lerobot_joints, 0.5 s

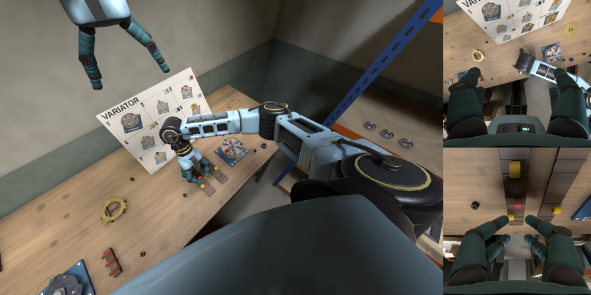R joints 65 20 -85 89 -95 101 -38, 361 -62 69, -39 -13 -91, 31 -95 0, 25, tips 18 -20 131, 19 21 131, -19 20 131, -19 -20 131. L joints 137 1 -115 59 -39 98 -39, 472 -3 454, 0 0 -100, 0 -100 0, 112, tips 19 66 131, 19 -66 131, -19 -66 131, -19 66 131. Torso joints 782. Base. Camera 117 -33 620, 49 -25 -83, -45 -89 0
{"right_j1.pos": 64.6, "right_j2.pos": 20.3, "right_j3.pos": -85.5, "right_j4.pos": 89.2, "right_j5.pos": -94.9, "right_j6.pos": 100.7, "right_j7.pos": -37.8, "right_grip.pos": 22, "right_thumb_x.pos": 18.3, "right_thumb_y.pos": -20.4, "right_thumb_z.pos": 131.0, "right_index_x.pos": 18.6, "right_index_y.pos": 20.5, "right_index_z.pos": 131.2, "right_middle_x.pos": -18.6, "right_middle_y.pos": 19.8, "right_middle_z.pos": 131.2, "right_ring_x.pos": -18.6, "right_ring_y.pos": -19.6, "right_ring_z.pos": 130.8, "left_j1.pos": 136.8, "left_j2.pos": 1.3, "left_j3.pos": -114.9, "left_j4.pos": 59.3, "left_j5.pos": -39.4, "left_j6.pos": 97.9, "left_j7.pos": -39.2, "left_grip.pos": 100, "left_thumb_x.pos": 18.6, "left_thumb_y.pos": 66.1, "left_thumb_z.pos": 131.0, "left_index_x.pos": 18.6, "left_index_y.pos": -66.1, "left_index_z.pos": 131.0, "left_middle_x.pos": -18.6, "left_middle_y.pos": -66.1, "left_middle_z.pos": 131.0, "left_ring_x.pos": -18.6, "left_ring_y.pos": 66.1, "left_ring_z.pos": 131.0, "t1.pos": 782.2, "forward.pos": 0.0, "left.pos": 0.0, "turn_left.pos": 0.0}

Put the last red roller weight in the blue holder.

{"right_j1.pos": 62.7, "right_j2.pos": 19.9, "right_j3.pos": -87.0, "right_j4.pos": 86.8, "right_j5.pos": -96.9, "right_j6.pos": 98.2, "right_j7.pos": -39.6, "right_grip.pos": 13, "right_thumb_x.pos": 18.3, "right_thumb_y.pos": -15.4, "right_thumb_z.pos": 131.0, "right_index_x.pos": 18.6, "right_index_y.pos": 15.5, "right_index_z.pos": 131.2, "right_middle_x.pos": -18.6, "right_middle_y.pos": 14.8, "right_middle_z.pos": 131.2, "right_ring_x.pos": -18.6, "right_ring_y.pos": -15.6, "right_ring_z.pos": 130.8, "left_j1.pos": 136.8, "left_j2.pos": 1.3, "left_j3.pos": -114.9, "left_j4.pos": 59.3, "left_j5.pos": -39.4, "left_j6.pos": 97.9, "left_j7.pos": -39.2, "left_grip.pos": 100, "left_thumb_x.pos": 18.6, "left_thumb_y.pos": 66.1, "left_thumb_z.pos": 131.0, "left_index_x.pos": 18.6, "left_index_y.pos": -66.1, "left_index_z.pos": 131.0, "left_middle_x.pos": -18.6, "left_middle_y.pos": -66.1, "left_middle_z.pos": 131.0, "left_ring_x.pos": -18.6, "left_ring_y.pos": 66.1, "left_ring_z.pos": 131.0, "t1.pos": 782.2, "forward.pos": -0.1, "left.pos": -0.1, "turn_left.pos": 0.0}
